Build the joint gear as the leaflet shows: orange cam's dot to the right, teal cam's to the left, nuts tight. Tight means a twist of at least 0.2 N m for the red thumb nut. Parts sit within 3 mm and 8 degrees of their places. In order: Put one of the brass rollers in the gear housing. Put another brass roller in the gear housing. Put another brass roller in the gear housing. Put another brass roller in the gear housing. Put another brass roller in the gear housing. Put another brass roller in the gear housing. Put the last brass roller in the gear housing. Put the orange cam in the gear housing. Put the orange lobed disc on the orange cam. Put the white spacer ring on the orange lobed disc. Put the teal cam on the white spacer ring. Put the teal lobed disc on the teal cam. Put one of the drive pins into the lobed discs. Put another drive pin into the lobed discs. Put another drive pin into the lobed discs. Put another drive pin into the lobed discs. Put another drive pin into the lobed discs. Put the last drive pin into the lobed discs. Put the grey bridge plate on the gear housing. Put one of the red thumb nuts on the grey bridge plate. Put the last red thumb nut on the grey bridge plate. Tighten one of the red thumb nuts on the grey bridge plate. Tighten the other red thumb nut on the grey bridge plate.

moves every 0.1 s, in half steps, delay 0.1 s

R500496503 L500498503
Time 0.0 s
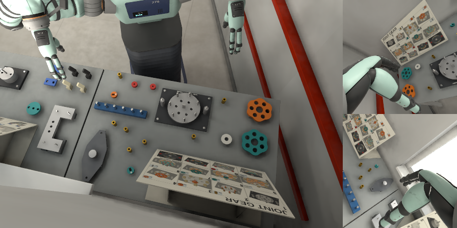C570 R411651347500600500516500401080t513490603i518589604m503590605e357653399 L539649366500600500483500599081t513510603i518411604m503410605e582647429

B505502499
B516507497
B529513495
B540517494
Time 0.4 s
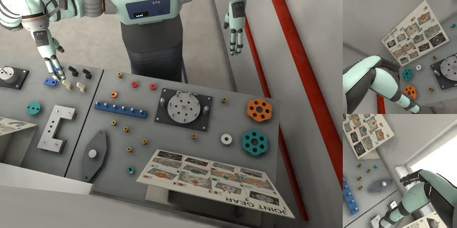C570 R412650345500600500516499401080t513490603i518589604m503590605e359653396 L540648363500600500484501599081t513510603i518411604m503410605e584647426

B545519493
B543519493
B535516494
B523510496
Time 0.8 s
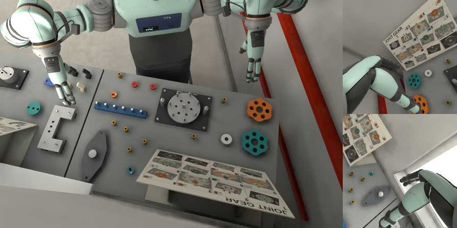C570 R422651325500600501514501401080t513490603i518589604m503590605e368653381 L551650340500600501486499599081t513510603i518411604m503410605e594647406

hold
hold
hold
hold
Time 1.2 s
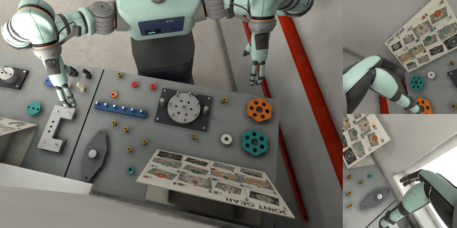C570 R423650325500600500513500401080t513490603i518589604m503590605e370653377 L551648340500600500487500599081t513510603i518411604m503410605e597647401

hold
hold
L500496503
hold
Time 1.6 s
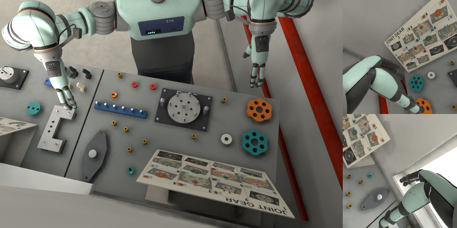C570 R423651323500600501513501401080t513490603i518589604m503590605e370653377 L552649338500600501487499599081t513510603i518411604m503410605e597647400

hold
hold
R502496501 L502496501
R500486503e501486506 L500486503e498486506
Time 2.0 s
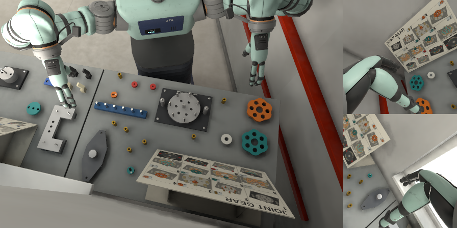C570 R423650324500600500513500401080t513490603i518589604m503590605e370653377 L551649339500600500487500599081t513510603i518411604m503410605e597647400

R499472507e499468514 L499472507e497466516
R500458510497500500500e499454517 L498458512497500500500e496454520
R500450510e503448515 L498450512e493448518
R499446507e507448511 L501446506e490446512
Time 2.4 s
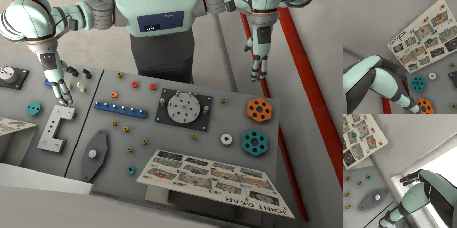C570 R423643325500600499513499401080t513490603i518589604m503590605e370646380 L551642340500600499487501599081t513510603i518411604m503410605e596640404

R502452501e505452509 L500452500e492452509
R501456498e504452511 L501458498e492452509
R500458500e502454510 L502458501e494454511
R500458503e502456510 L500458503e494454511
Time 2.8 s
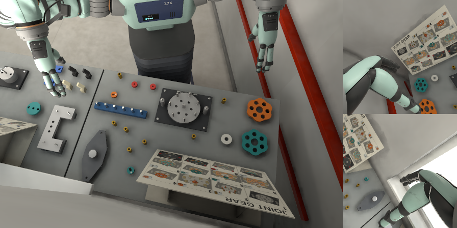C570 R423633325500600499513500401080t513490603i518589604m503590605e371634383 L551631340500600500487500599081t513510603i518411604m503410605e594628407

R500458503498500499500e502456510 L500458503e494456508
R500458503e504456508 L500458503e492458506
R502462501e505458507 L499462502e493460505
R500462500e505460504 L500464500e493460505
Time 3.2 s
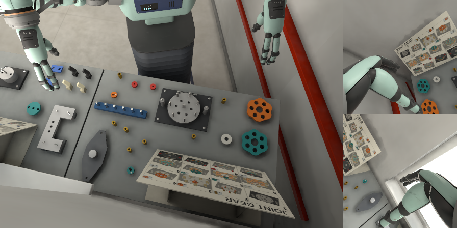C570 R423624325500600499514499401080t513490603i518589604m503590605e371624386 L551622340500600499487501599081t513510603i518411604m503410605e593617410

R500460500e506458505 L500460500e492458506
R502464501500500500500e506460505 L502462501e493462505
R502466501e505464504 L502466501e495466503
R502464501e505462504 L500466500e495464503
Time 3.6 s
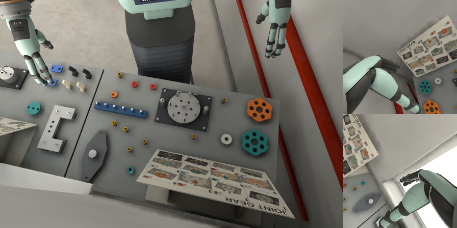C570 R423617325500600500513500401080t513490603i518589604m503590605e372614388 L551615339500600500487500599081t513510603i518411604m503410605e592608412

R500464500e505462504 L500464500e493462502
R500466500e505462504 L500466500500500500500e493462502
R500472500500500500500e503466503 L500474500e496466502
R500484500e502476501 L502484501e499478502
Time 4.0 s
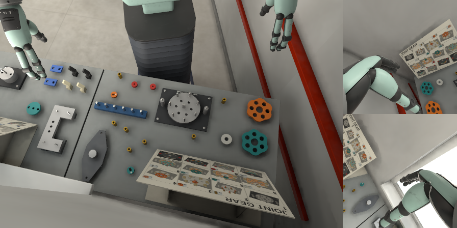C570 R423609324500600500513500401080t513490603i518589604m503590605e373606389 L551608339500600500487500599081t513510603i518411604m503410605e590600413

L502494501500500500500e500490500
Le498500496
R502496501500500500500
hold
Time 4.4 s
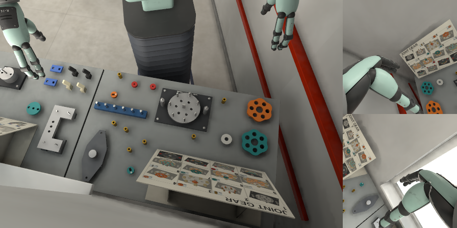C570 R423608324500600500513500401080t513490603i518589604m503590605e372603390 L552607338500600500487500599081t513510603i518411604m503410605e591597413

hold
hold
hold
Li501500500m501500500
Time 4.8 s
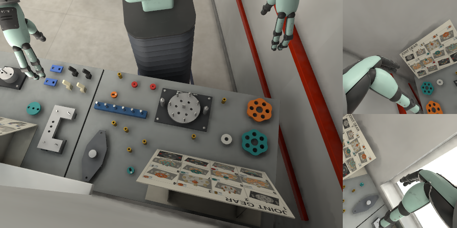C570 R423608324500600500514500401080t513490603i518589604m503590605e372603390 L552607339500600500487500599081t513510603i518411604m503410605e591597413

Li502500500
Lm502500500
hold
hold
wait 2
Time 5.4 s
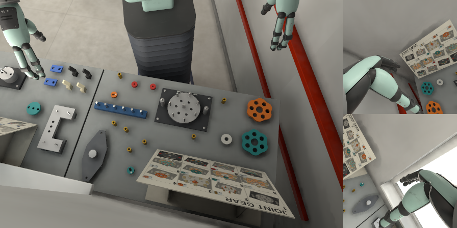C570 R423608324500600500514500401080t513490603i518589604m503590605e372603390 L552607338500600500487500599081t513510603i520411604m506410605e591597413

hold
hold
Ri501500500m501500500
Ri502500500
Rm502500500
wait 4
R500500503 L500500503
R500514500e502516494 L500514500e499516494
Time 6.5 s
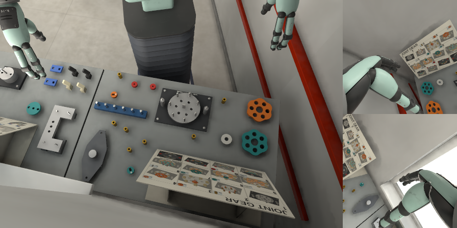C570 R423608324500600500514500401080t513490603i520589604m506590605e372603390 L552607339500600500487500599081t513510603i520411604m506410605e591597413

R500530500502500501500e502532491 L500530500e499532492
R500534500e502538491 L500534500e502538491
R502522501e499530494 L502524501e502528494
R499506507498500499500 L501506506e500512497
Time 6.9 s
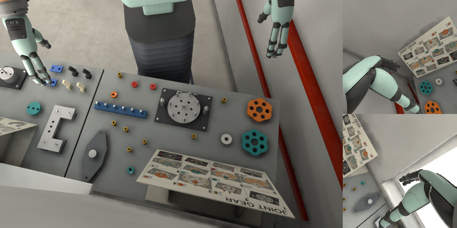C570 R423615323500600501513501401080t513490603i520589604m506590605e372608389 L552614338500600500487500599081t513510603i520411604m506410605e591602412

L500496510
hold
R501496506
hold
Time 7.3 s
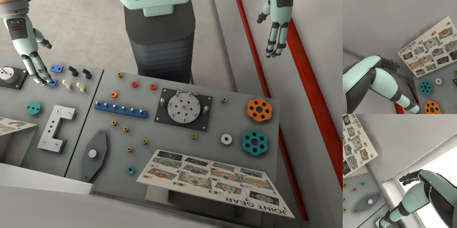C570 R423615324500600500513500401080t513490603i520589604m506590605e372610389 L551614339500600500487500599081t513510603i520411604m506410605e592604413

Rt500501500i500496501m500498500 Lt500499500i500504501m500502500
R503502500500498500500t500507501i500490501m500493500 L497502497t500493501i500510501m500507500
R503508503500496500500t500512501i500486501m500488500 L495504496500498500500t500488501i500514501m500512500
R503530505500492500500t500515501i500488500m500488500 L489524491500496500500t500485501i500512500m500512500
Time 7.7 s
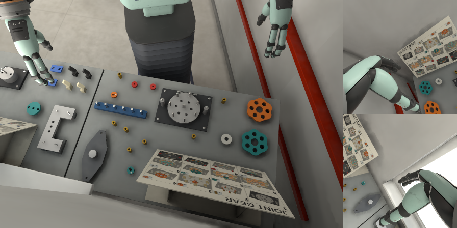C570 R423616324500600500515500401076t513494604i520581606m505585605e372610389 L551615338500600500486500599076t513506604i520419606m506415605e591604412

R506554505500488500500t500512500i500489500m500488500 L481550485500496500500t500488500i500511500m500512500
R507576501500488500500t500511500i500489500m500488500 L477574478500496500500t500489500i500511500m500512500
R508594499500486500500t500513500i500489500m500488500 L473590473500494500500t500487500i500511500m500512500
R512602502500484500500t500512500i500490500m500488500 L473598470500494500500t500488500i500510500m500512500
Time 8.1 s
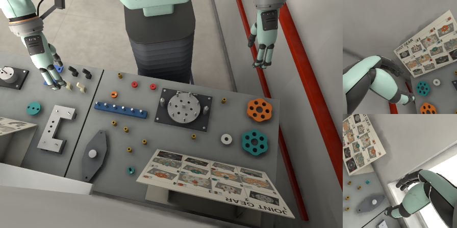C570 R425631324500600500523500403045t513510605i520566606m505569605e368616390 L547628334500600500483500599046t513490605i520434606m505431605e591607409

R510600503501486498500t500509500i500494500m500495500 L473600473500494500500t500491500i500506500m500505500
R510600503501486498500t500503500i500496500m500495500 L473598476499496502500t500497500i500504500m500505500
R512600505500486500500m500498499 L476598475499496502500m500502500
R512600505500486500500t501510497i500494498m500493498 L475598474500494500500t501490497i500506498m500507498
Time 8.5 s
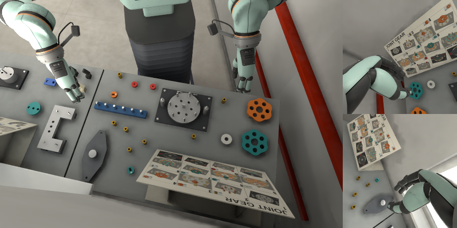C570 R427654324500600501534501406027t513519605i520558606m505560605e363625392 L541651327500600501479499598027t513481605i520442606m505440605e590616402

R512600502500486500500t500502500i501500500m500498500 L473598473500494500500t500498500i501500500m500502500
R510600500498486499500i500502500 L473598473497496500500i500498500
R510600503498486499500 L475598474497496500500
R512600505500486500500i500501500 L476598475499494502500i500499500
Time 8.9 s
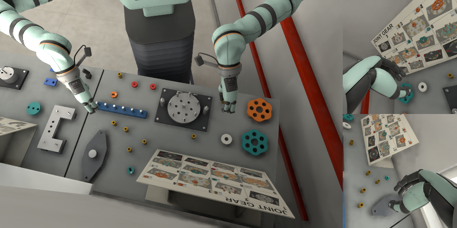C570 R429678324500600500544500410023t513522604i520557605m505557605e361634391 L535674320500600501475499597023t513478604i520443605m505443605e586626394

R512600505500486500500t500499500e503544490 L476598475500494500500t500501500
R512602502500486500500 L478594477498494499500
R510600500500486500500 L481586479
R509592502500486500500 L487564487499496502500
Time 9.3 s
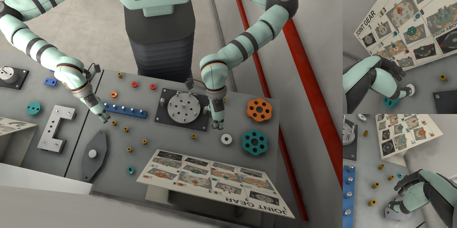C570 R432701324499600501554501416024t513521605i520558605m505557605e362644389 L529696314500600501471499596024t513479605i520442605m505443605e579639387

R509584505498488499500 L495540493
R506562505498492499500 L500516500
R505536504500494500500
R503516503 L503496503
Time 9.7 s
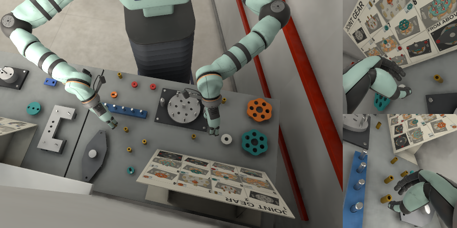C570 R433718324500600501561501420024t513521605i520558605m505557605e364655388 L528704312500600501469499595025t513479605i520442605m505443605e575645385

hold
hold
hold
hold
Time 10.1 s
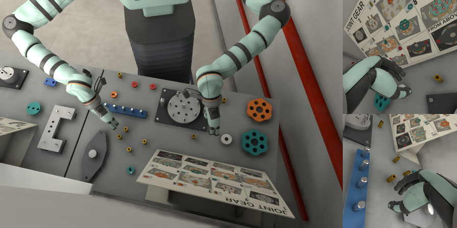C570 R433720324500600501561501421024t513521605i520558605m505557605e364656388 L528704312500600501469499595025t513479605i520442605m505443605e576645385

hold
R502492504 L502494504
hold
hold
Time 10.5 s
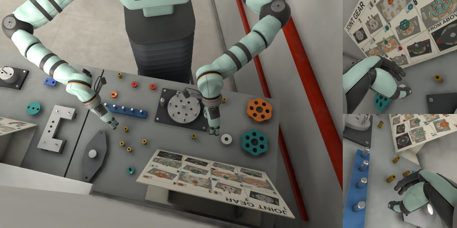C570 R433719324500600501561501421024t513521605i520558605m505557605e364656388 L528703312500600501469499595025t513479605i520442605m505443605e576645385

hold
R500486503
R496474502
R488456505
R481442508 L502496504
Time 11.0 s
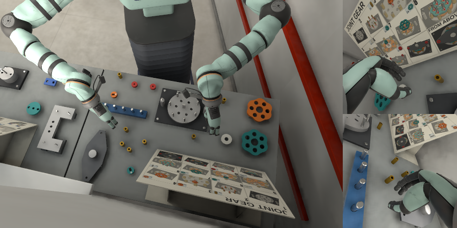C570 R433716324500600501561501421024t513521605i520558605m505557605e363654388 L528704312500600501469499595025t513479605i520442605m505443605e576645385

R476440507
R478448505
R485468503500500500500
R492486501
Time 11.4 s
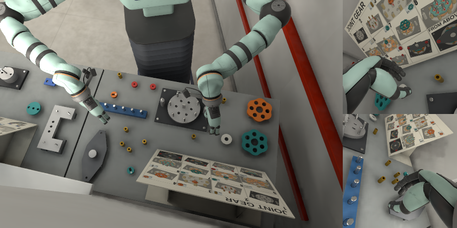C570 R428705325500600500561500421024t513521605i520558605m505557605e360646392 L528703313500600501469499595025t513479605i520442605m505443605e576645385

R496494502
hold
hold
hold
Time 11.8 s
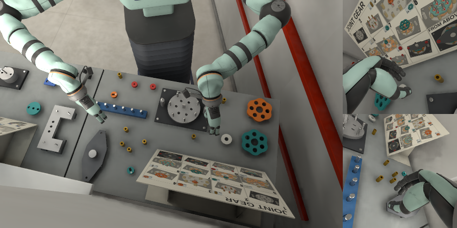C570 R426703325500600500561500421024t513521605i520558605m505557605e359645393 L528703313500600501469499595025t513479605i520442605m505443605e576645385

R507492498500508500500
R512490489500518500500
R522498477499526502500
R532510464497534500500
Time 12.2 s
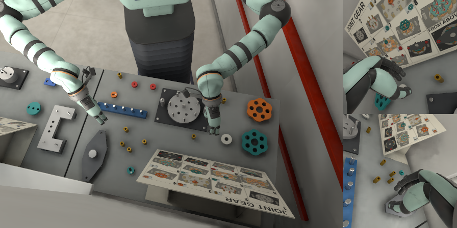C570 R428703323500600501554501416024t513521605i520558605m505557605e360645391 L528703313500600501469499595025t513479605i520442605m505443605e576645385

R537520455498538499500
R538526454500536500500
R539530452499536502500
R538534454497538500500
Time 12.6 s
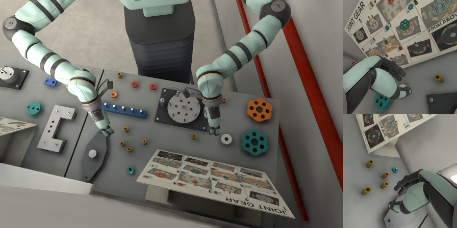C570 R436708312500600501529501404024t513521605i520558605m505557605e369652382 L528703313500600501469499595025t513479605i520442605m505443605e576645385

R537536458497536500500
R532536464499534502500
R522530477497528500500
R512522489497518500500
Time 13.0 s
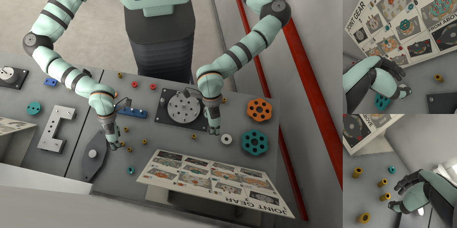C570 R443716303500600501502501400024t513521605i520558605m505557605e382660373 L528703313500600501469499595025t513479605i520442605m505443605e576645385

R505510497
R502502501499502502500
hold
hold
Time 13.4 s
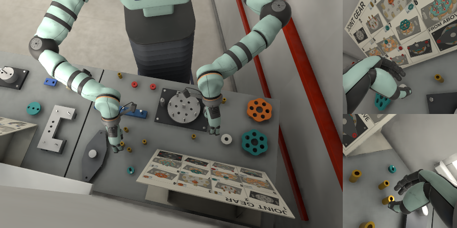C570 R444719302500600500496500400024t513521605i520558605m505557605e386663371 L528703313500600501469499595025t513479605i520442605m505443605e576645385

R500506503
R500516503
R499520504
R499522504t500503500i500498500m500497500
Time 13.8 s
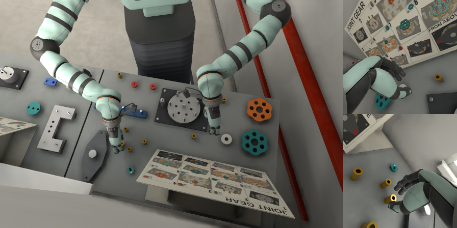C570 R444722302499600500496500400024t513521605i520558605m505557605e386664371 L528703313500600501469499595025t513479605i520442605m505443605e576645385

R500514503t500506500i500495500m500495500
R500504503m500495500
R500500503t500505500i500495500m500495500
Rt500505500i500495500m500495500
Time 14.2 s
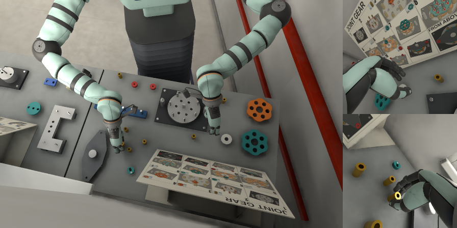C570 R444725302500600500496500400015t513526605i520553605m505553605e387666372 L528703313500600501469499595025t513479605i520442605m505443605e576645385

Rt500505500i500495500m500495500
Rt500500499i500495500m500499500
Rt500504499i499499500m500498499
Rt501508497i499498498m500497498
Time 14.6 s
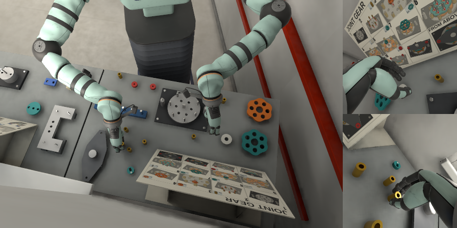C570 R444725302500600500496500400010t513527605i521549606m506550606e387666372 L528703313500600501469499595025t513479605i520442605m505443605e576645385

Rt501508498i499499499
R500488503
R505480504t500506499i499497499
R517474511500492500500e501484496
